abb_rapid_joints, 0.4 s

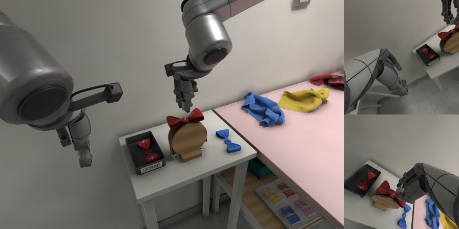R joints 126 52 -111 107 -95 62 -90, 601 -98 195, 0 0 -100, 99 -17 0, 13, tips 16 35 134, 25 64 136, 7 65 136, -11 46 62. L joints 101 82 -74 126 -97 75 -113, 505 188 237, 0 0 -100, -100 7 0, 19, tips 16 -26 122, 17 -75 123, 7 -47 80, -11 -43 71. Torso joints 575. Base. Camera 145 166 520, 75 -36 -56, -48 -88 -7
T_ROB_R: MoveAbsJ [126.0,52.0,-111.3,106.7,-95.4,62.0,-89.6], vmax, fine, tool0;
T_ROB_R: g_MoveTo 13.2;
T_ROB_R: Set_thumb [16.0,35.5,134.4];
T_ROB_R: Set_index [25.5,64.4,135.7];
T_ROB_R: Set_middle [7.1,65.3,135.5];
T_ROB_R: Set_ring [-11.2,45.6,62.0];
T_ROB_L: MoveAbsJ [101.2,81.7,-73.7,126.3,-97.0,75.3,-112.9], vmax, fine, tool0;
T_ROB_L: g_MoveTo 19.1;
T_ROB_L: Set_thumb [15.6,-25.8,122.1];
T_ROB_L: Set_index [17.2,-75.5,123.2];
T_ROB_L: Set_middle [7.0,-46.9,80.2];
T_ROB_L: Set_ring [-10.7,-43.4,70.8];
Set_torso [574.9];
Set_base [0.0,0.0,0.0];

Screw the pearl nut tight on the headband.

T_ROB_R: MoveAbsJ [124.1,50.5,-111.8,107.6,-98.3,61.3,-86.3], vmax, fine, tool0;
T_ROB_R: g_MoveTo 0.0;
T_ROB_R: Set_thumb [16.1,42.9,132.4];
T_ROB_R: Set_index [24.7,60.5,134.6];
T_ROB_R: Set_middle [6.9,60.7,133.7];
T_ROB_R: Set_ring [-11.1,45.8,62.7];
T_ROB_L: MoveAbsJ [101.2,81.6,-73.7,126.3,-97.0,75.3,-112.9], vmax, fine, tool0;
T_ROB_L: Set_thumb [15.7,-26.3,122.1];
T_ROB_L: Set_index [17.2,-75.5,123.1];
T_ROB_L: Set_middle [7.0,-46.9,80.3];
T_ROB_L: Set_ring [-10.8,-43.7,70.6];
